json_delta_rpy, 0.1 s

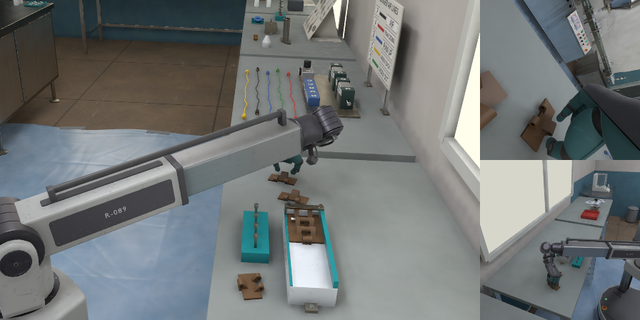R 755 -261 907, 41 8 -91, -18 98 0, 13, tips 15 25 122, 15 70 123, 7 36 87, -8 31 78, -18 33 70. Base. Camera -465 -793 1583, 78 44 -44, 50 -86 4

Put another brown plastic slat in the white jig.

{"arm": {"position": {"x": -0.3, "y": -0.1, "z": -2.5}, "grip": 0.10, "thumb": {"thumb_x": 0.0, "thumb_y": 2.5, "thumb_z": 0.0}, "index": {"index_x": 0.0, "index_y": -2.5, "index_z": -0.5}}}
